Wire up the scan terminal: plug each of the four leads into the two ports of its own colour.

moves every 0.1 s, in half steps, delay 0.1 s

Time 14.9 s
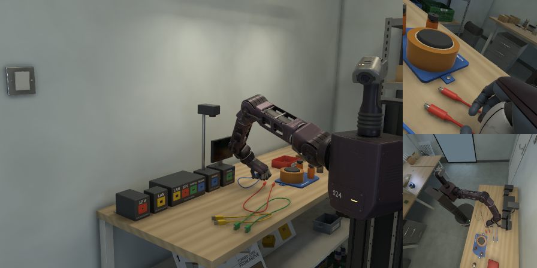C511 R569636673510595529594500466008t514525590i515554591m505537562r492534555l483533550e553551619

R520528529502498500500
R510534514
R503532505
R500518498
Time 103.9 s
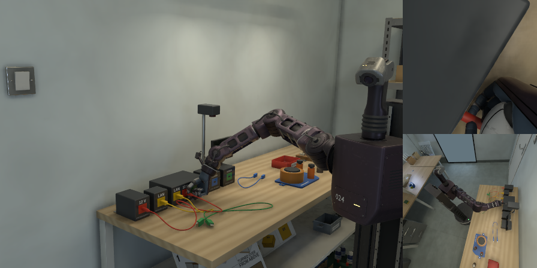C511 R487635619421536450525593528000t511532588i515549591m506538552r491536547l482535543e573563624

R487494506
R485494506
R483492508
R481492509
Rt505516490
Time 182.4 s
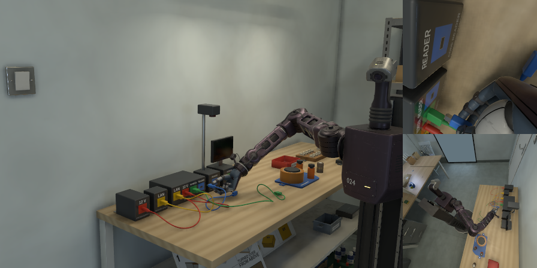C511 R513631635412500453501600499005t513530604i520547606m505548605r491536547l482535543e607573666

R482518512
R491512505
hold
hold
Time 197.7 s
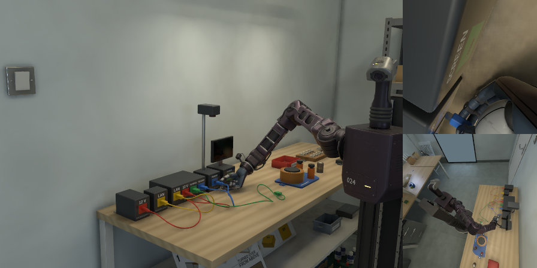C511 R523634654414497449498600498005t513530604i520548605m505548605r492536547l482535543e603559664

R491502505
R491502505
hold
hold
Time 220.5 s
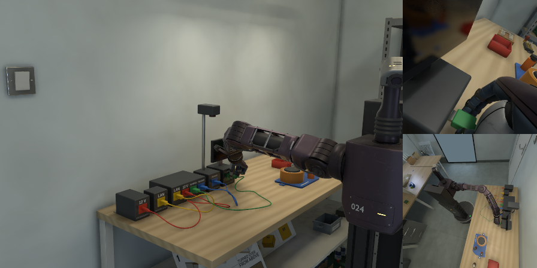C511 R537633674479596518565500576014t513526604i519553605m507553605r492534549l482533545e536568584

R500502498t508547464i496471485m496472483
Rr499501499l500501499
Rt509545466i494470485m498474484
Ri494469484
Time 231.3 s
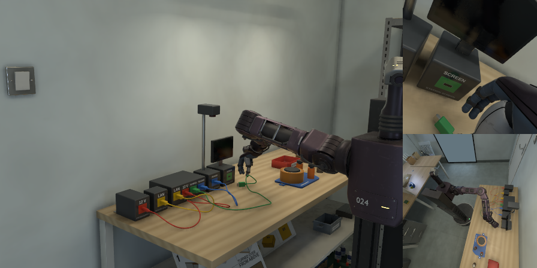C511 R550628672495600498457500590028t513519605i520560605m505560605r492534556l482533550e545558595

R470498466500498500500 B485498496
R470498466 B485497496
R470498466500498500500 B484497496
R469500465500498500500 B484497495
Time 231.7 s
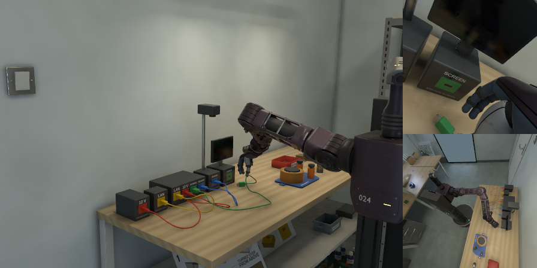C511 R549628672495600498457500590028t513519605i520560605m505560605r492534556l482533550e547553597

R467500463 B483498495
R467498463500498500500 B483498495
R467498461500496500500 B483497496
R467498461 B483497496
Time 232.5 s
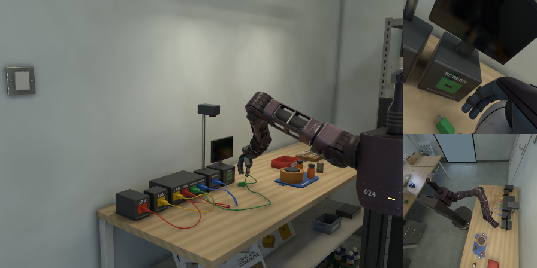C511 R549628672495600498457500590028t513519605i520560605m505560605r492534556l482533550e555544600

R465500461500498500500 B482497495
R467498461 B482497495
R467498461500496502500 B482497495
R467498461 B483497495
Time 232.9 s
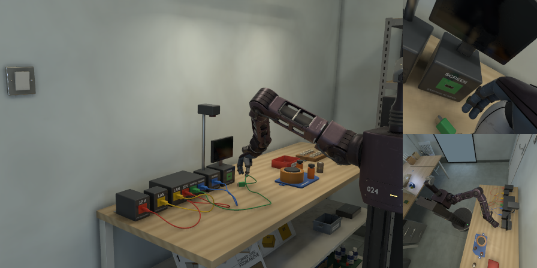C511 R549628672495600498457499590028t513519605i520560605m505560605r492534556l482533550e559541602

R465498463 B483498496
R467500463498498500500 B483498496
R469498463 B483497495
R469498463500498500500 B483497495
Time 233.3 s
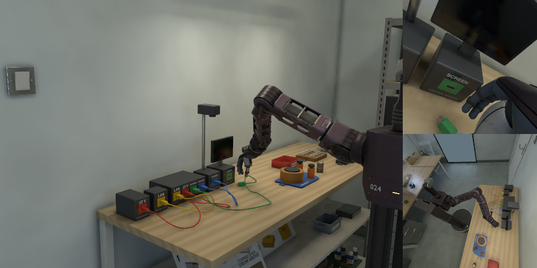C511 R548628671495600498457500590028t513519605i520560605m505560605r492534556l482533550e563539604

R469500465 B483497495
R471500464500498500500 B484498496
R472498466500498500500 B485498496
R470498468 B485498496
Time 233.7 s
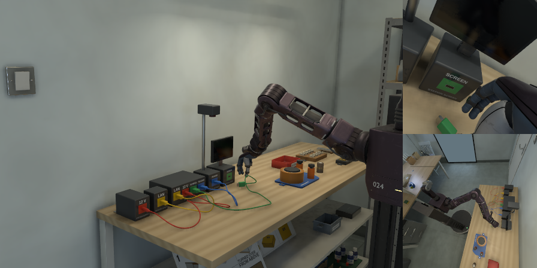C511 R548628671495600498457500590028t513519605i520560605m505560605r492534556l482533550e566538604

R472498468500498500500 B485497496
R474500470 B486497496
R476500472500498500500 B487498496
R476500470500498500500 B487498497
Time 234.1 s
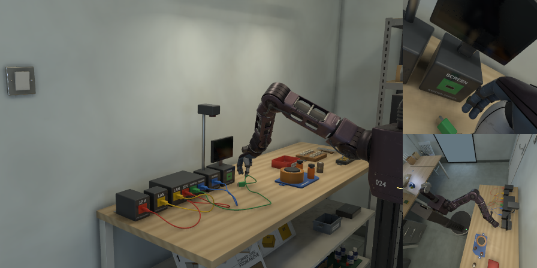C511 R548628671495600498457500590028t513519605i520560605m505560605r492534556l482533550e569537606

R478496473 B488498497
R479498475500498500500 B489498497
R479500477 B489498497
R479500477 B489498497
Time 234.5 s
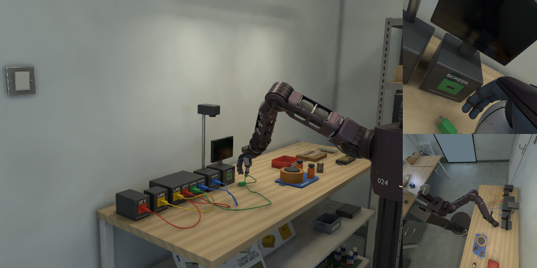C511 R548628671495600498456500590028t513519605i520560605m505560605r492534556l482533550e572537606

R483498479 B491499497
R486498482500498500500 B492499498
R487498480 B492499498
R488500484 B493499498
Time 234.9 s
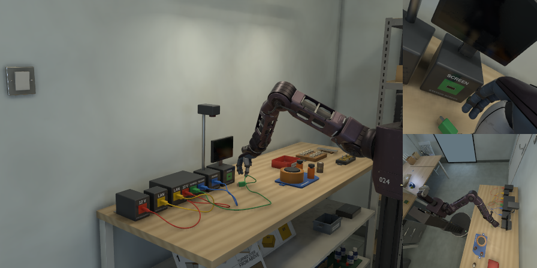C511 R548628671495600498456500590028t513519605i520560605m505560605r492534556l482533550e575536607

R490500486 B494499498
R490498488 B495499499
R491498489 B495499499
R493498491 B496499499
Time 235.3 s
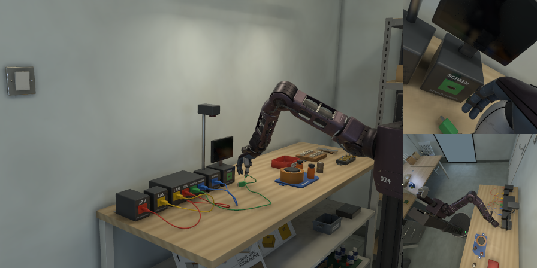C511 R548628671495600498457500590028t513519605i520560605m505560605r492534556l482533550e576536608

R497500492
B499500499
hold
R500498498
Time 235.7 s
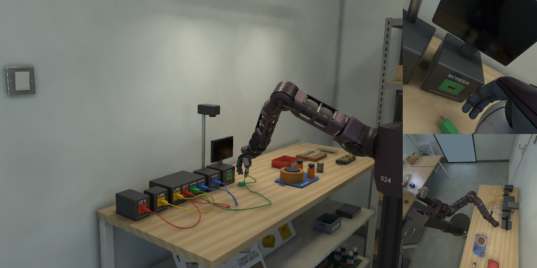C511 R548628671495600498457500590028t513519605i520560605m505560605r492534556l482533550e577536608

hold
hold
R502500498498502502500t500501500i500499500m500498500
R502504500491508507500
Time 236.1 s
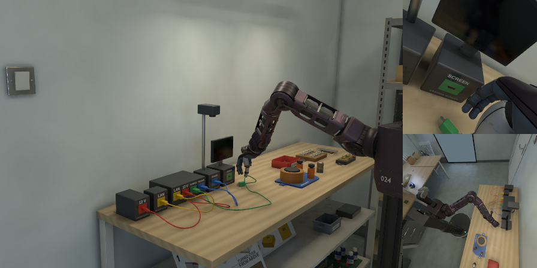C511 R548628671495600498457500590027t513519605i520559605m505560605r492534556l482533550e577536608

R504508503482516514500m500499500
R505510507477520517500
R505510507477520519500
R505510505477520519500
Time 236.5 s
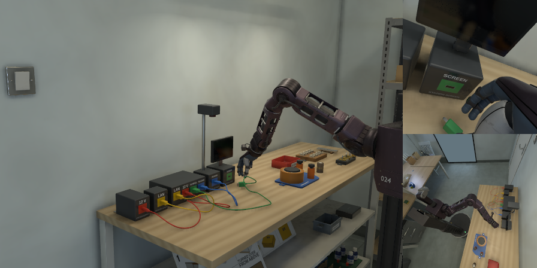C511 R548630672484598485468509594026t513520605i520559605m505558605r492534556l482533550e582533619

R504512503475522517500
R505512505476522515500
R505516505476520513500
R504522503482514510500
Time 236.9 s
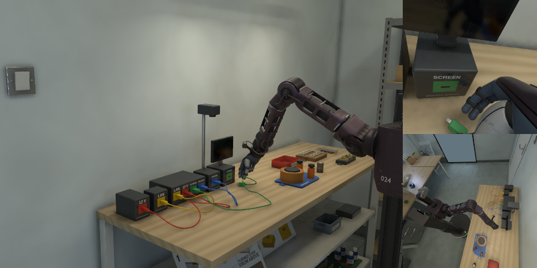C511 R548633672471592472480522595026t513520605i520559605m505558605r492534556l482533550e589533632

R502530498491508505500
R501532496
R499530496
R500518498
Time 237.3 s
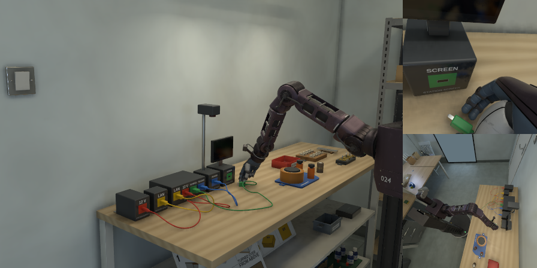C511 R548639672468590470483526595026t513520605i520559605m505558605r492534556l482533550e587537634

hold
hold
R505502497508502503500t500502499m500501500
R505504495516504504500t500506499i500497500m500498500r500500499l500500499
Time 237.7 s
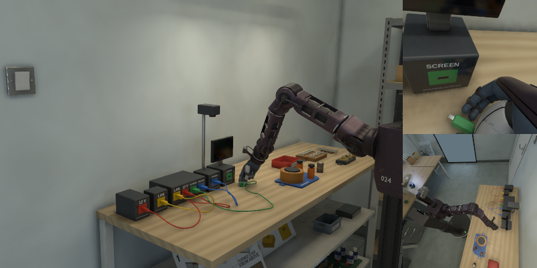C511 R548639672467590471483524596024t513521605i520559605m506557605r492534556l482533550e585539631

R505504493522504503500t501511497i500495499m500496499r500500498l500500498
R505504493522502503500t501515496i499492498m499493498r500500497l501500498
R505504495514500502500t499496501i500501500m500502501r500500501l500500501
R504502499506500501500t499490502m500504502e491510489
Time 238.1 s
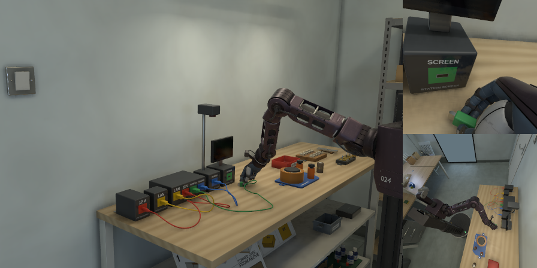C511 R549640672464592484484511598011t514530603i519553604m505553604r492534554l482533549e575544618

Rt499489502i501504501m500505502l500500501e501500504
Rt500495501m500506503
Rt500499500
Rt500501500m500507503
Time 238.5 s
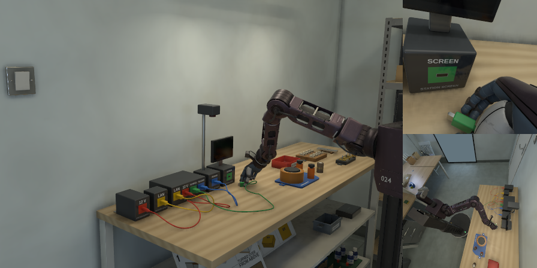C511 R549640672464592485484510598022t513520605i520557605m505554604r492534556l482533550e575544618

R500502498m500508503
Rt500505500i500495500m500498502
Rt500505500m500497501
Rt500505500i500495500m500496501
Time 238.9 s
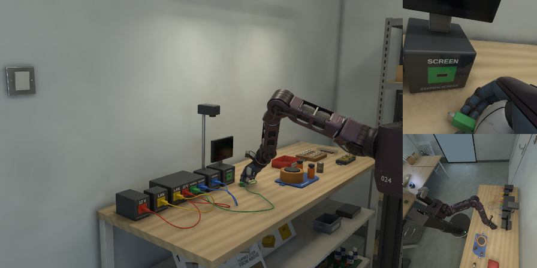C511 R549640672464592485485510598016t513524604i520554605m505553605r492534556l482533550e575544618

Rt500504500i500495500m500495500
Rt500504500i500495500
Rt499500500i500495500m500501501
Ri499494500
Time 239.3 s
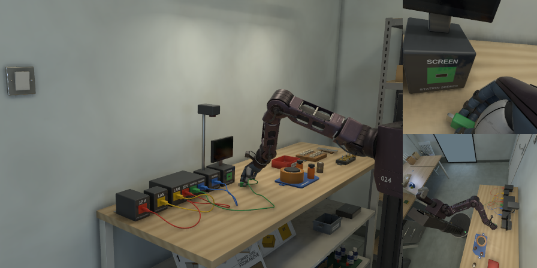C511 R549640672464592485485510598010t513526605i521549606m506549605r492534556l482533550e575544618

Rt500507498i499497499m500498499
Rt501514496i498496497m499495498r500500498l500500498
Rt502519494i498494497m499492497l501500498
R502488498t502517494i498493497r500500497l501500498
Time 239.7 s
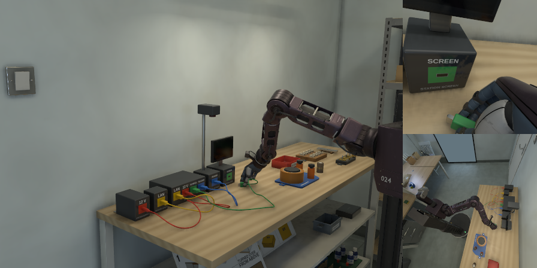C511 R549640672464592485484510598007t513528604i519548605m505549604r492534554l482533549e575544618

R502464498i499492497l501500498
R502446500493504509500t501513496i499492497m500494498r500500498
R504448501483512524500t501510497i499493498m500495498r500500498l500500498
R506460501471518536500i499494498r500500498l500500498
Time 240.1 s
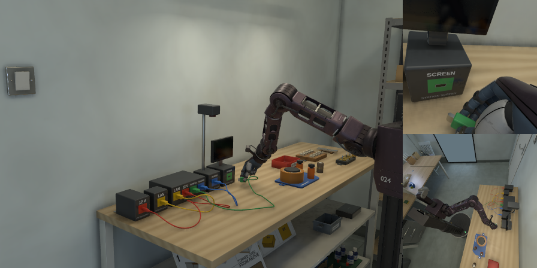C511 R549632672457588481487515598007t513528604i520548605m505549605r492533551l483533546e581536621

R508470501464522539500r500500498
R506472501458522539500t500511497r500500498l500500498
R506472501455520536500
R504472499453520532500
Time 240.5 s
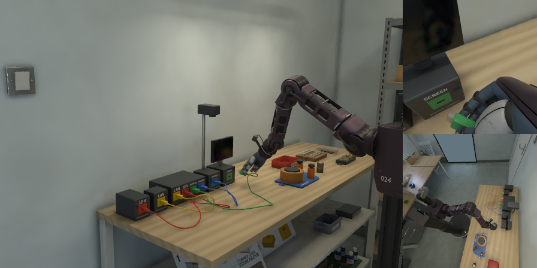C511 R549625672433567467494539592008t512528605i520548605m505549605r492533549l482533544e596530637

R505472497450520527500r500501499l500501499
R503472492448518525500
R504476488447516521500e605520571
R502484482445516517500e592532561
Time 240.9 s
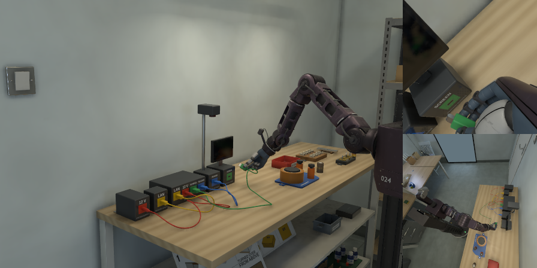C511 R549619671419540458496568573008t512528605i520548605m505549605r492534548l482534543e617530652

R501498478444514512500t501511496i499495498r499501499l500501500e556536544
R501514476442514508500e509532523
R501526478439512504500
R501532482439510500500
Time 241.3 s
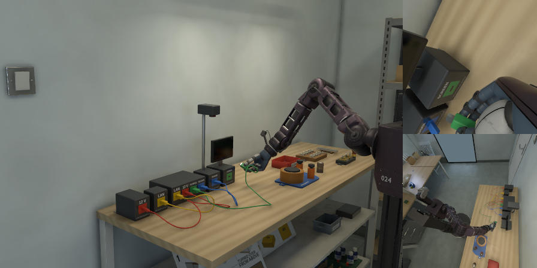C511 R550620667413517455497591541008t512528604i520548605m505549605r491535547l482535543e622536658

R502532486438508495500
R501532490449506493500m499494497r500501499
R501534492463504493500
R501528492478502497500m500494497
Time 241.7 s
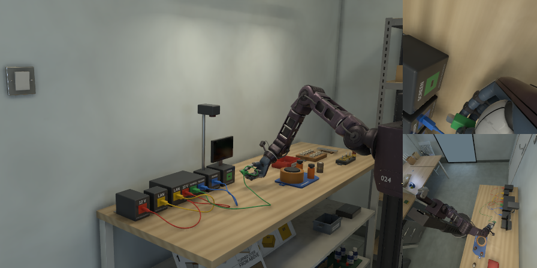C511 R550627665411505454502600507008t512528604i520548605m505549605r491536547l482535543e614543658

hold
R501502496498500500500
hold
hold
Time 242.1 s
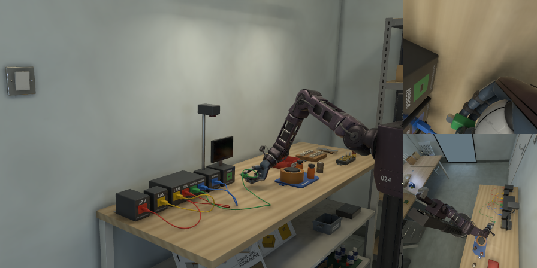C511 R550629665411503454502600502008t512528604i520548605m506549605r491536547l482535543e613545659

R478504515496500499500
R459510533492498499500
R453516536490498499500t501512496
R462518529492498499500t501513496i499494498m499493497
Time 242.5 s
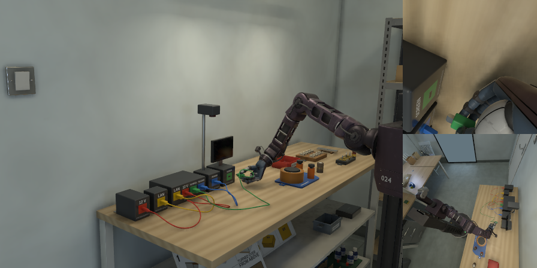C511 R544631670412502453503600498007t512528604i520548605m506549605r491536547l482535543e608551659

R473518520t501515495m499492496
R482518514t502516495i499493498
R491512507t501513496i499494498m500493497
Rt501510497i499495498m500494497
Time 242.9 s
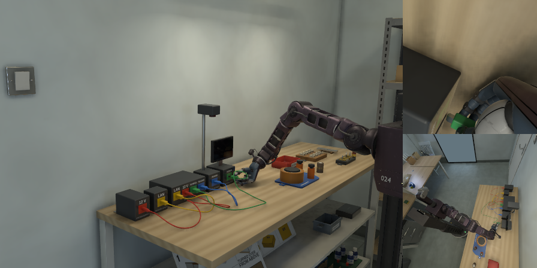C511 R539634673412501453503600496007t513528604i520548605m505548605r491536547l482535543e604558659

Rt501512496
Rt501514496i499495498m499494497
Rt501516495i499494498m499493497
Rt501516494i499493497m500493496
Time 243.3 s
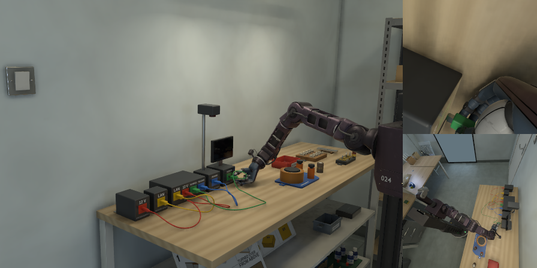C511 R539634674412501453503600496007t513528605i520548605m505548605r491536547l482535543e604558659

R502502498m500493496
R500502500
R495502503
R493502505
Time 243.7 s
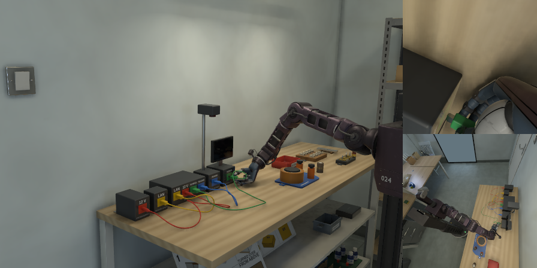C511 R539634674412501453504600496007t513528604i521547605m505547604r491536547l482535543e604559659

R491502505
R494502503
hold
R496502501i498495498
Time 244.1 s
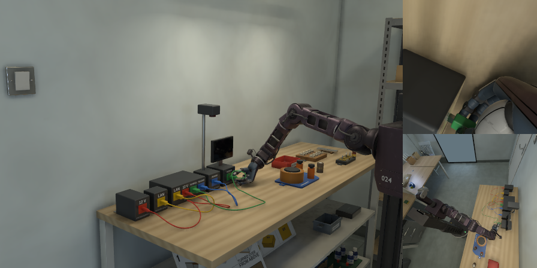C511 R538634675412501453504600496007t512528604i521547605m505547604r491536547l482535543e604560658

hold
hold
R494502503t503522491i499492497m500491495
R489502505t506537479i497483492m499484490r500500501
R487502506t510547463i495476486m498477483
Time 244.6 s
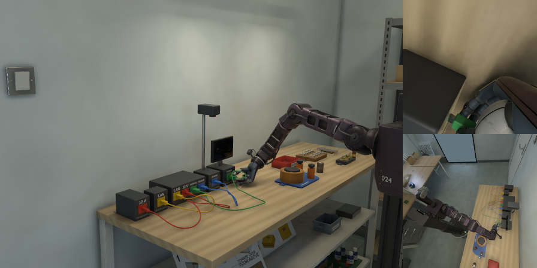C511 R538634675412501453504600496006t512528604i520547605m505547604r491536547l482535543e603560658

R485502506t510547463i495476486m498476483
R485502508t511547462i495475485m498475482
R482500510i495475486r500500499
R481500509i495474485m499476484
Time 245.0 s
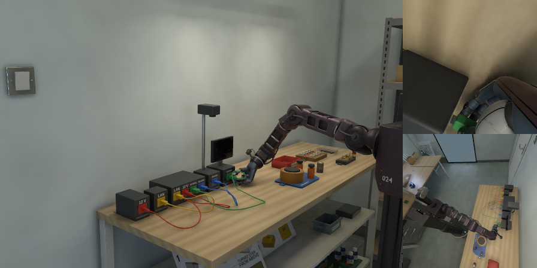C511 R537634675412502452504600496005t510530603i520547605m505548604r491536548l482535543e603562658

R480500511
hold
R485500506
hold
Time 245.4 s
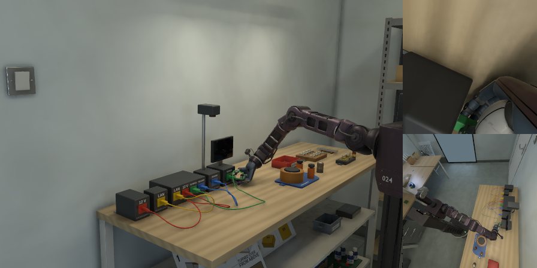C511 R536634676412502452504600496005t510530603i519547605m504548605r491536547l482535543e602563658

hold
R492500503
R496500499
R500502498
R503502496
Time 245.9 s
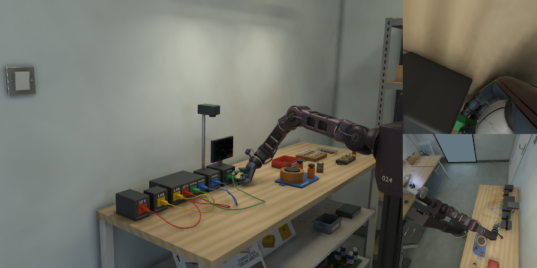C511 R537634676412502453504600496005t510530603i519547605m505548605r491536547l482535543e603562658

hold
hold
Rt508540474i496480489m499481488
Rt502515494i499493497m500493496
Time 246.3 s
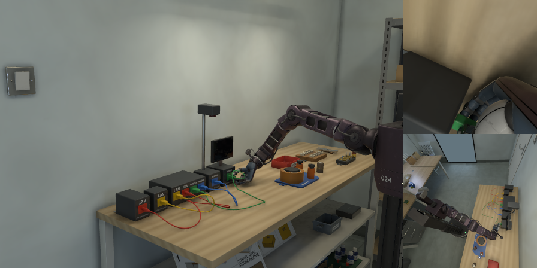C511 R537634676412501453504600496005t511530603i520547605m505548605r491536547l482535543e603561658

Rt500499500i499501500m500501500
Rt500497500i499503500m500503500
Rt500496500i500505500m500506500
Rt501494500i500508500m500509500r500500503l500500501
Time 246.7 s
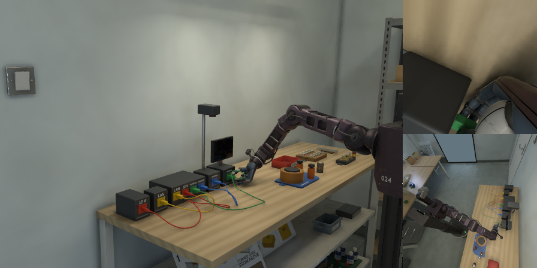C511 R537634676412501453504600496011t511526604i519550605m505548605r491536547l482535543e603561658

Rt501496500i500505500m500511500r500499503l500498504
Rt501498501m500511500r500499506l500499503
R504506501i501500500m500512500r500499504
R519504507t500501500m500512500r500500503l501499503
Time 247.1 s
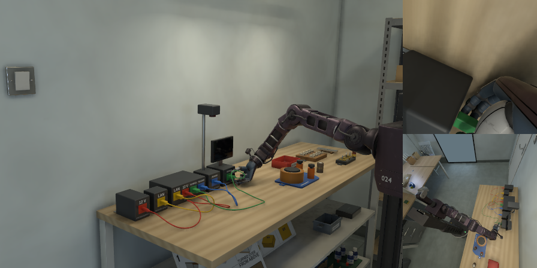C511 R536633676412501453503600496019t512522604i519555605m505552604r492534553l481534546e603561658

R539500513t500501500m501512501r500500502
R557484508m501512501
R566462493m501511501l500500501
R566438473r500499501l500500501e545418498
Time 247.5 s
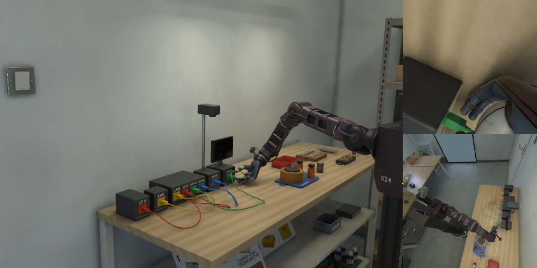C511 R545630677412501453504600496024t512523604i520555605m506563605r492534555l482533549e606554659

R564424459m500496500
R563418452m500492500
R557424455m500492500
R537450469
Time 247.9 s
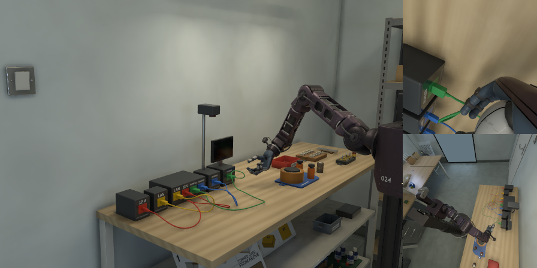C511 R558615670411501454503600496021t512523604i520555605m506558605r492533556l482532550e616536655

R516478484
hold
hold
hold
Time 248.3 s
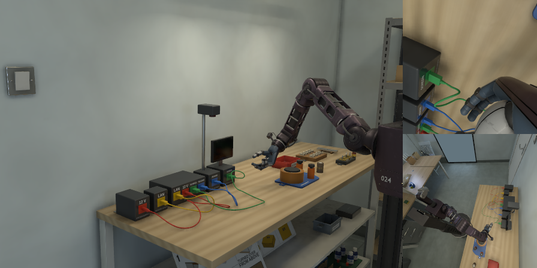C511 R559613668412501453503600496020t512523604i520555605m506556605r492533556l482532550e617533654

R517476482t500488500i500513500m500512500
R533454468t500476500i500524500m500524500
R544440458t500469499i500531499m499531500
R545440456500500500500
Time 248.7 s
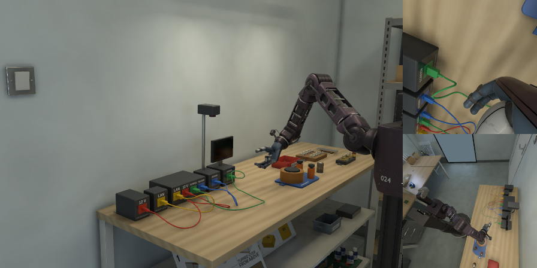C511 R565605663412501453503600496066t512500605i520579606m506579606r492533556l482532550e621525650

R544442460
R539446463m500503499
R526464473e509470467
R510484487
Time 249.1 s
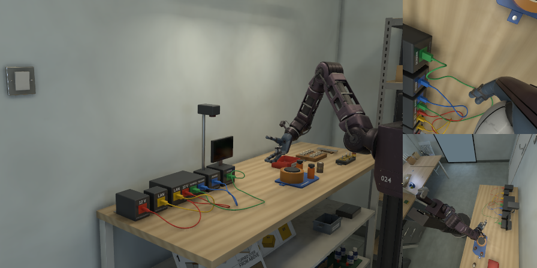C511 R573595657411501454503600496080t512490603i520589604m505589605r492533556l482532550e627515642

hold
hold
hold
hold
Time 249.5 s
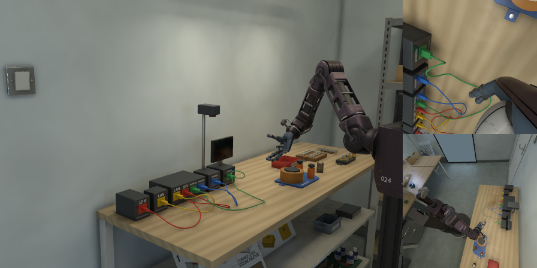C511 R573595657412501453503600496080t512490603i520589604m505590605r492533556l482532550e626515641

hold
hold
hold
hold
